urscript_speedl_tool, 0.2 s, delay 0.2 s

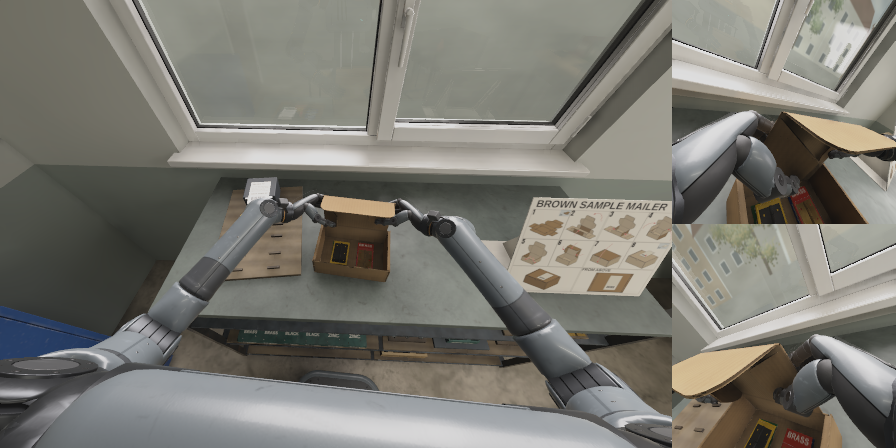R 133 537 444, -88 47 1, 1 -1 100, 4, tips 17 36 122, 24 57 124, 6 57 123, -14 58 120. L -6 535 448, 85 47 -25, -28 0 -96, 39, tips 17 -20 123, 26 -75 124, 6 -76 124, -15 -75 121. Base. Head 5 52. Camera 1544, 0 79 62, 100 0 0

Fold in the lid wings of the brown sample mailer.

speedl(in_tool([0.000, 0.000, 0.000, 0.00, 0.00, 0.00]), a=5) # right
rq_move(255) # right
set_thumb([-0.004, 0.000, 0.005]) # right
set_index([0.000, 0.000, 0.000]) # right
set_middle([0.000, 0.000, 0.000]) # right
set_ring([0.000, 0.000, 0.000]) # right
speedl(in_tool([0.002, -0.015, 0.000, 0.00, 0.00, 0.00]), a=5) # left
rq_move(202) # left
set_thumb([0.001, -0.024, -0.004]) # left
set_index([0.000, 0.015, 0.000]) # left
set_middle([0.000, 0.015, 0.000]) # left
set_ring([0.000, 0.009, -0.003]) # left
set_base([0.000, 0.000, 0.00])
set_head([0.00, 0.00])
